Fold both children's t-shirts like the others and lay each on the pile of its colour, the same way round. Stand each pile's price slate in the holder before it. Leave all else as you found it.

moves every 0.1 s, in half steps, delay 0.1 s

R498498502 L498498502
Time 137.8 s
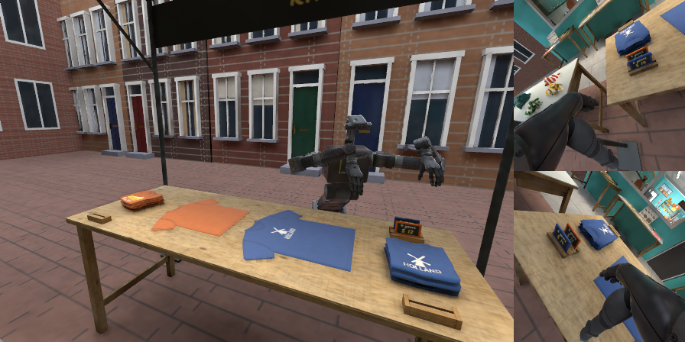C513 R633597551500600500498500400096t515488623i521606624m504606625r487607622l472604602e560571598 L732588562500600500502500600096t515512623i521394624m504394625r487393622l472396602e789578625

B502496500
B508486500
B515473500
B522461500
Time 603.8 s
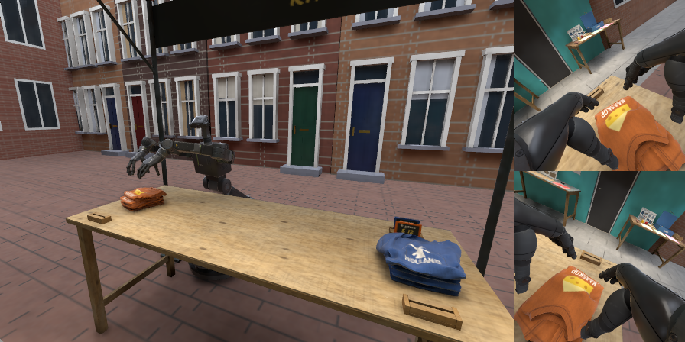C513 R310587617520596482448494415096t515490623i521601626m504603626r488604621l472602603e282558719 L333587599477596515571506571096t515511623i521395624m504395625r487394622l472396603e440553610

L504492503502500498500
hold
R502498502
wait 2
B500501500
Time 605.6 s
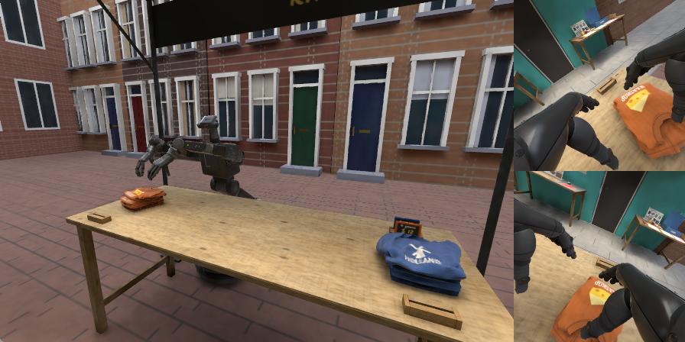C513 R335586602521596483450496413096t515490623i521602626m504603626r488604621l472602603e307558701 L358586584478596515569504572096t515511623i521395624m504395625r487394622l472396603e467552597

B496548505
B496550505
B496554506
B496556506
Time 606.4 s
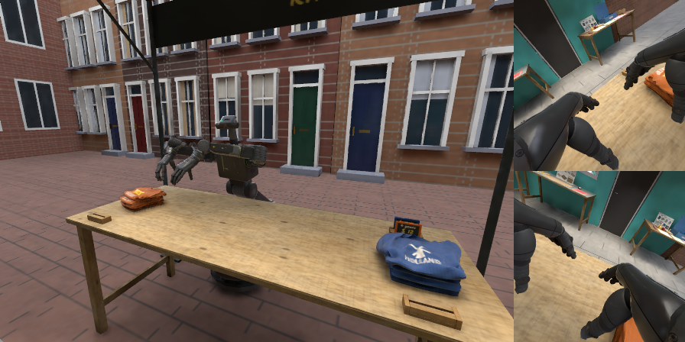C513 R382586574522596484453496412096t515490623i521602626m504603626r488604621l472602603e348558674 L406586558477596514567504575096t515511623i521395624m504395625r487394622l472396603e512552575

B495566508
B495568508
B495570507
B494572507
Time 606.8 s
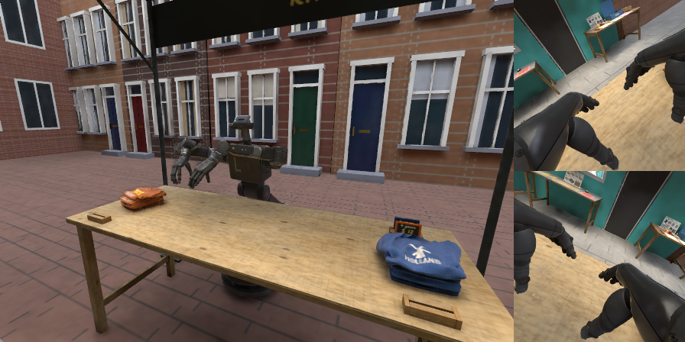C513 R410586559522596485455496411096t515490623i521602626m504603626r488604621l472602603e374558657 L434586542477596514565504576096t515511623i521395624m504395625r487394622l472396603e540553562

B494573508
B494575508
B494575508
B494575508
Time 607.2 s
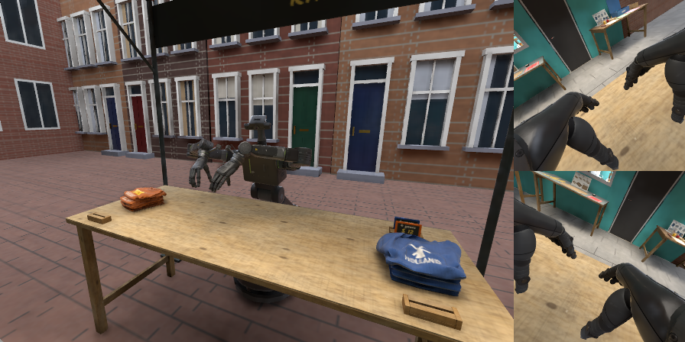C513 R437586545522596485457496410096t515490623i521602626m504603626r488604621l472602603e403558641 L462586529477596514563505577096t515511623i521395624m504395625r487394622l472396603e571552549

B494575508
B494577508
B494575508
B494576508
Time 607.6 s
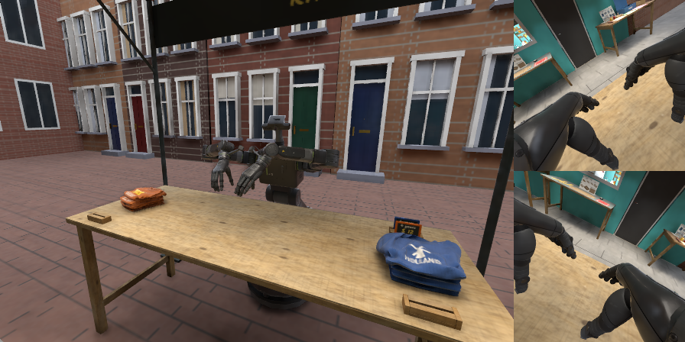C513 R469586529523596486459496409096t515490623i521602626m504603626r488604621l472602603e433558624 L494586514476596513561504579096t515511623i521395624m504395625r487394622l472396603e603552537

B494576508
B494575508
B494574509
B494573508
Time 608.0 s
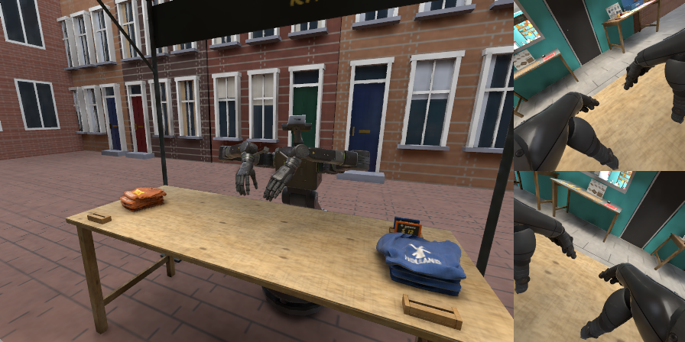C513 R506586512523596486462496408096t515490623i521602626m504603626r488604621l472602603e463558608 L531586498476596512559504580096t515511623i521395624m504395625r487394622l472396603e635552525

B495570508
B495569507
B495569507
B495566507
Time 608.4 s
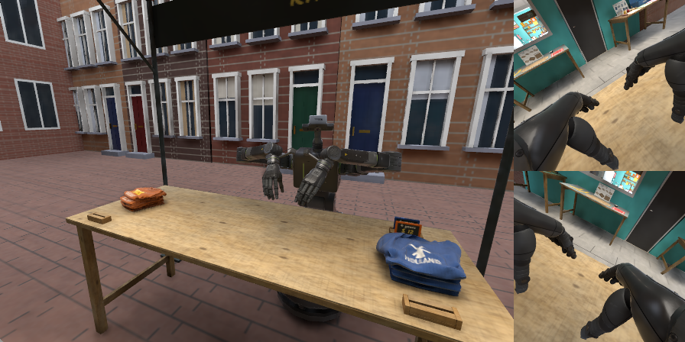C513 R536586499523596487464496407096t515490623i521602626m504603626r488604621l472602603e491558594 L562586485476596512558504582096t515511623i521395624m504395625r487394622l472396603e665553515

B495564507
B495562507
B495560506
B495557506
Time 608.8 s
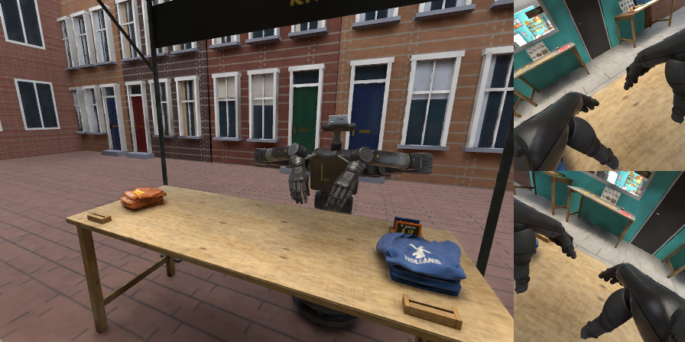C513 R560586489524596487465496406096t515490623i521602626m504603626r488604621l472602603e516558582 L586586476475596511556504583096t515511623i521395624m504395625r487394622l472396603e692553506

B496555506
B496552506
B496549505
B496547505
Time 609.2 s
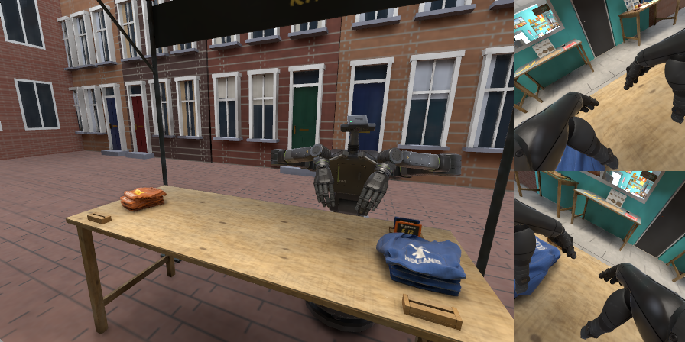C513 R587586479524596488467496406096t515490623i521602626m504603626r488604621l472602603e538558573 L613586466475596511555504584096t515511623i521395624m504395625r487394622l472396603e715553500

B497543505
B497540505
B497536504
B498533503
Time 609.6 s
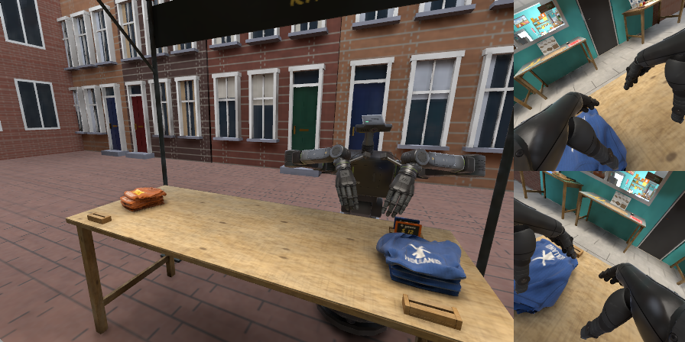C513 R603586473524596488468496405096t515490623i521602626m504603626r488604621l472602603e555558565 L630586460475596511553505584096t515511623i521395624m504395625r487394622l472396603e733553495

B498530503
B498526503
B498522502
B499518502
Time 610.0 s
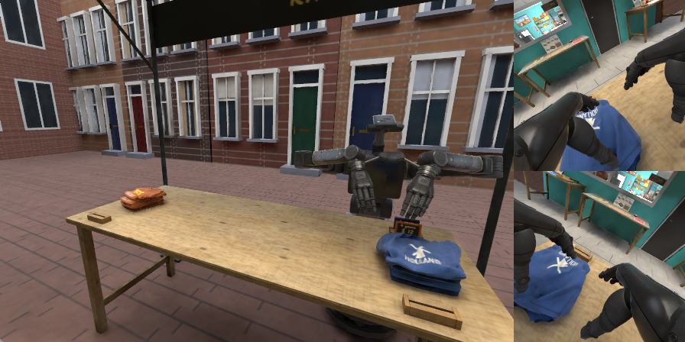C513 R617586468524596488469496405096t515490623i521602626m504603626r488604621l472602603e566558561 L643586456475596511553505585096t515511623i521395624m504395625r487394622l472396603e744553492

B499515501
B499511501
B500507501
hold
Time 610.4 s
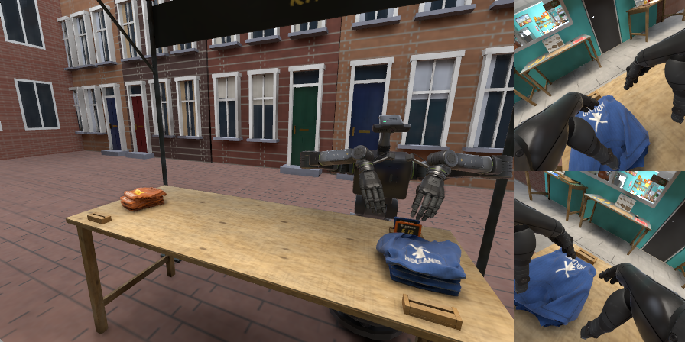C513 R622586467524596488469496405096t515490623i521602626m504603626r488604621l472602603e571558559 L648586454475596510552505585096t515511623i521395624m504395625r487394622l472396603e749553490

hold
hold
hold
hold
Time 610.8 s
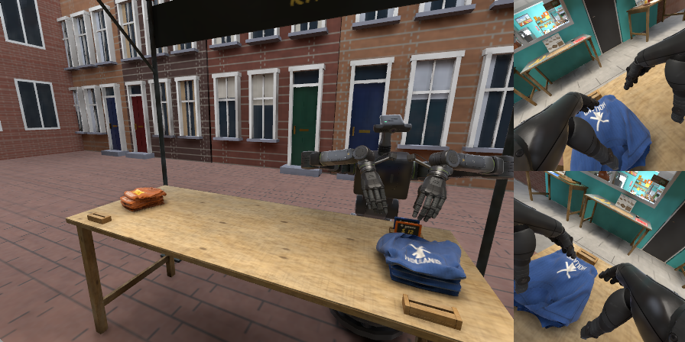C513 R622586467524596488470496405096t515490623i521602626m504603626r488604621l472602603e571558558 L648586454475596510552504585096t515511623i521395624m504395625r487394622l472396603e750553490

hold
hold
hold
R502500502498496502500t500502501i500501500m500498500r500498500l500499501 L506500499498506502500t500499500i500502500m500502500r500502500l500501501
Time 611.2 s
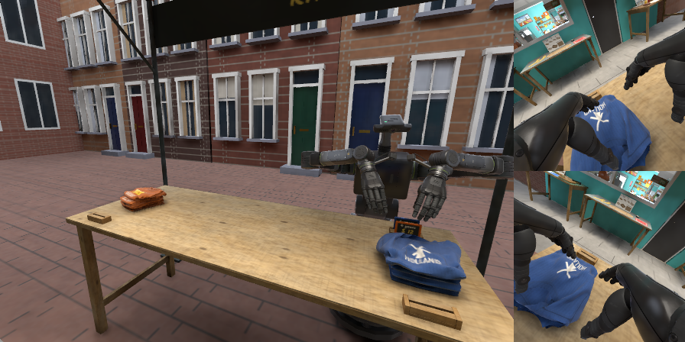C513 R622586467524596488470496405096t515490623i521602626m504603626r488604621l472602603e571558558 L648586454475596510552504585096t515511623i521395624m504395625r487394622l472396603e750553490

R501500504498490502500t500506502m499500500r500497500l500498501 L512502498495510503500t500495502i500502501r500503500l500502501
R501502504498486502500t500512503i500498501m500498500 L519504495495514505500t500498501i500502501m500502500r500502500l500501501
R504502503496484501500t500502500i500497500m500497500r500498500l500499501 L521504495495518505500t500498501i500502501m500502501r500502500
R503504505495484503500t500501500i500499500m500499500 L523506493495518505500m500502500l500501501
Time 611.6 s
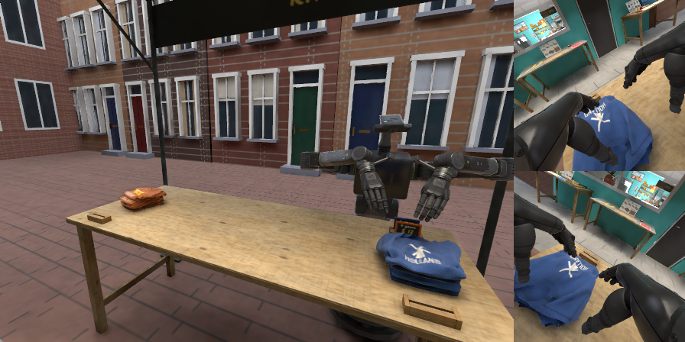C513 R622587467524596488478494403086t515499626i521599626m504601626r488601621l472601604e570559559 L651587453473596510560509580096t515508624i521397625m504397625r487397622l472398603e754556490

R503502505495482503500t500496499i500503499m500499500r500498500l500501500 L523506493493520505500t500498500m500503500r500502500
R503502505495480503500i500503499m500498500l500499501 L525508491493520507500t500497501i500499500m500501500r500502500l500501501
R503504505495478503500t500500499m500496500r500497500l500498501 L528508490493522507500t500492502i500503501m500502500r500503500l500502501
R503506505495478503500r500498500 L530508490493524509500t500499500i500502500m500502500
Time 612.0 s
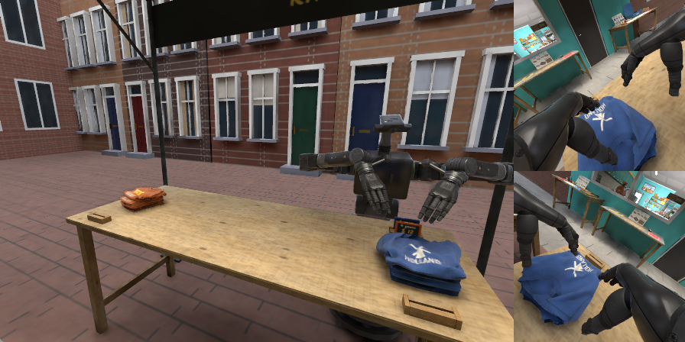C513 R623588467523597489494490401086t515496625i521596627m504598626r488598621l472598606e568561560 L657589450470595509572516568088t515503626i521400626m504400625r487400622l472401605e761561491

R503506505495478503500t500502500m500497500r500497500l500498501 L530508490491524509500t500499499m500503500r500503500l500501501
R503504505495476505500 L530508488491526509500
R503504505495476505500i500508498m500501500r500498500 L530508488491526507500t500499499m500503500r500503500l500501500
R503506505494476503500t500506501i500506499m500499500 L532510488491526507500
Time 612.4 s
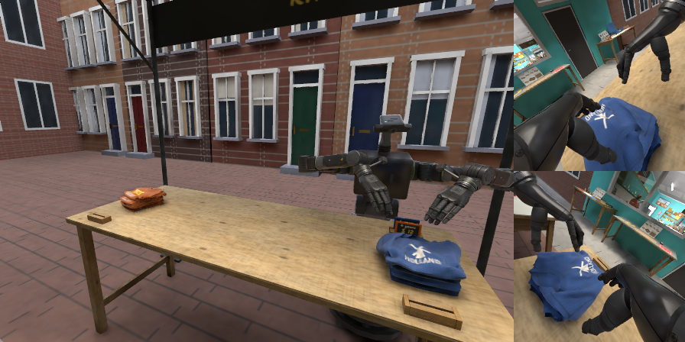C513 R624590468521597489511487402086t515497625i521599626m504597626r488596621l472597606e567564561 L663591448466594509582524552084t515503624i521405627m504403625r487403622l472403606e766568492

R503506505494474503500t500501500m500498500r500498500l500498501 L532510490491528509500t500498500i500499498m500503500r500503500
R503506506494474503500t500502500i500496500m500496500 L532510488491528509500t500495501i500494499m500501500l500501501
R503506505495474505500t500501499i500493500m500496500r500497500l500497501e500508500 L534510489491528509500t500497500i500494498m500502500r500502500l500502501e510526503
R503506505495474505500i500496500 L534510489491528509500i500500499m500503500r500502500
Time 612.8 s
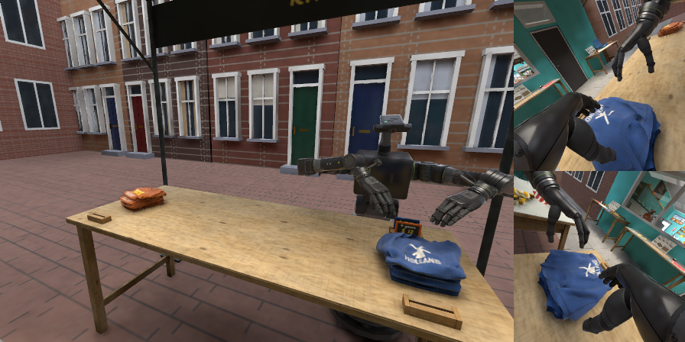C513 R624592468520597489530483406078t515501625i521595626m504593626r488593621l472594608e567567561 L670594445462592510588533534082t516499625i521399625m504405625r487406622l472405607e769574493

R505504505495474505500t500503500i500497500m500497500r500497500l500498501 L534510489491530509500t499498500i500504500m500504500r500503500
R503506506494474503500t500502500i500497500 L532512488491530509500i500505500l500502501
R503506505494474503500t500503500m500497500r500497500l500498501 L530510488491528509500t500497500i500504500m500503500r500503500l500503501
R501506504495476503500i500497500 L530508488491526507500i500504500
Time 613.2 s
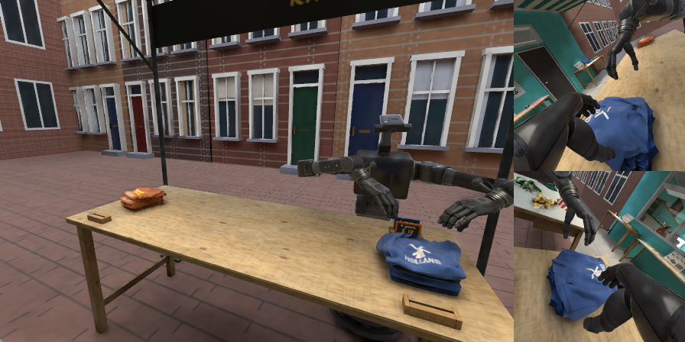C513 R625593469519597489547481414072t515504624i521592626m504590626r488590621l472592608e567570561 L676596442458590512591540513074t515497625i521406626m504409625r487409622l472408608e769579493

R503504506495476505500t500503500i500497500m500498500r500498500l500498501 L530508488491526507500t500498500i500504500m500503500r500503500l500503501
R503504506493476505500 L530510490493526507500i500504500l500501501
R503506505494476503500t500502500i500497500m500498500r500498500l500498501 L530510490493526507500t500498500i500504500m500503500r500503500l500502501
R503506505495478503500i500497500 L528508490491526507500t500501500i501500500m499500500
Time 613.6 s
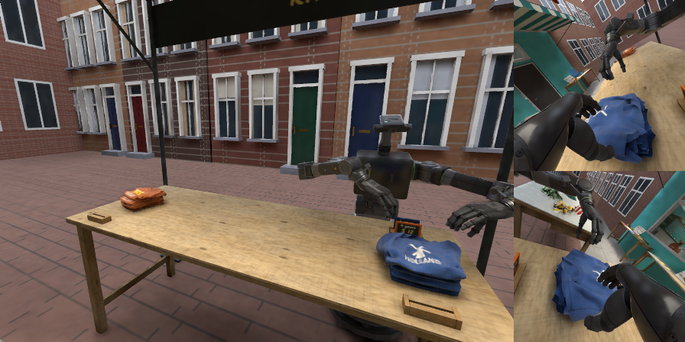C513 R626595469518598488561479424067t515506624i521589626m504588626r488588621l472590609e568573560 L683599439456589515589545494068t515495625i521411626m504412625r488412622l472410609e765582492

R503504505495480503500t500502500i500501500m500499500r500498500l500498500 L523506491491524507500t500496500i500501500m500501500r500502500l500502501
R503504506495480503500t500508500i500498500m500498500 L523506491493522507500t500499500i500502500m500502500
R503502506495480503500t500502500i500497500m500498500r500498500l500499500 L523506491493520505500t500498500i500501500m500501500r500502500l500502500
R501504504497482504500t500503500i500499500 L521506493494518503500t500493500i500504500m500503500
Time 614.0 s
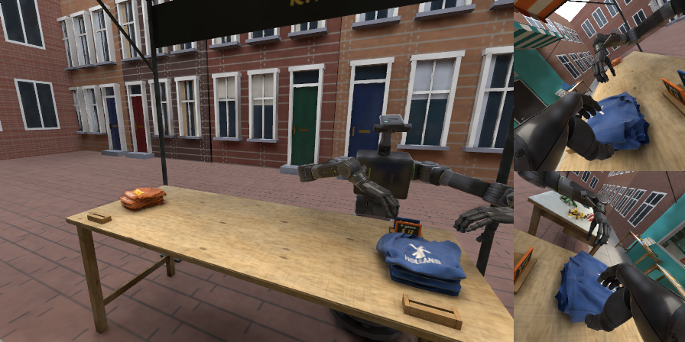C513 R627596470517598488572479434060t515511625i521586626m504586626r488586621l473584611e569575558 L688601437454587517585549478066t515493625i521412626m504413625r488414622l472412609e759583490

R501504504497484504500t500498500m500498500r500498500l500504499 L519504495494518503500t500498500i500504500r500502500l500501500
R501502504498486502500t500501500i500501500m500499500l499503499 L517504494495516503500t500497500i500502500
R501500504498488502500t500506500i500497500m500498500 L515502496495514503500t500501500i500501500
R499500504498492502500t500512499i500494499m500497499 L508500499i500501500l500501500
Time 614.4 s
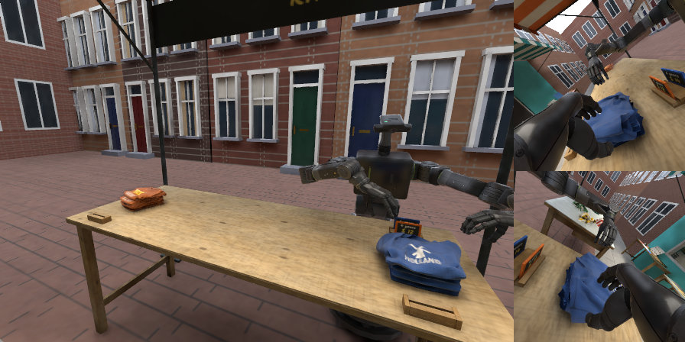C513 R627597470517598488578479441059t515511625i521587626m504584626r488585621l472586610e570577557 L691602436454587519581550468060t515490625i521415626m504415625r488415622l472413609e753582488

Rt500498500i500498500m500500499l500501499
Rm500501500 L499498504500500500500
L499498504
R500498502
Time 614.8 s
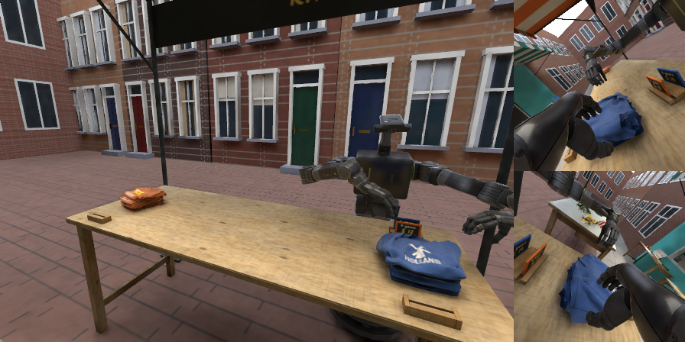C513 R627597470517598488579479442059t515511625i521585626m504584625r488585621l472587609e570577557 L691602435454587519580550467060t515490625i521416626m504415625r488415622l472413609e752581488

L497500504t500502500i500499500m500499500r500499500l500499500
L495504505
L493506505500502500500l500499500
L493508505500502502500t500502500i500498500m500498500r500498500l500498500
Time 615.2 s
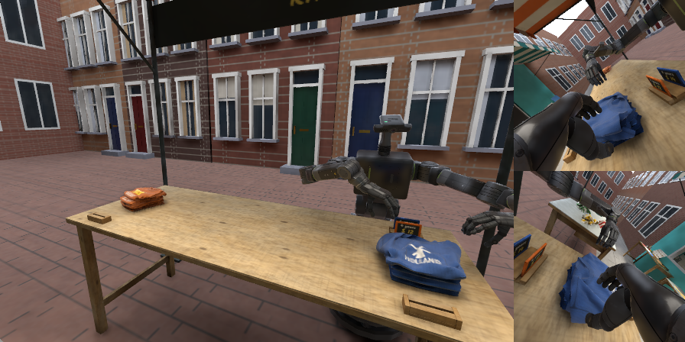C513 R627597470516598488579479442060t515510625i521585626m504584625r488585621l472587609e570577557 L691603436454587519580550467062t515492625i521415626m504415625r488414622l472412609e752582488

L493506505
L493508505m500499500
L493506505502502500500
L493508507t500502500i500498500m500498500r500498500l501499500
